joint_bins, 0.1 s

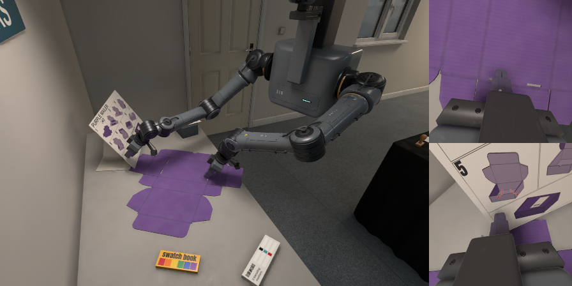R joints 34 26 -18 66 10 -73 51, 677 -503 81, 38 -52 -77, -81 -59 0, 0. L joints 72 0 -107 84 -41 -28 107, 440 -180 19, 29 -42 -86, -82 -57 0, 0. Torso joints 409. Base. Camera 1001 453 760, -58 -60 -55, -73 68 2

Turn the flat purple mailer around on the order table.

127 128 128 130 129 127 128 0 128 129 128 130 128 127 128 14 128 128 128 128
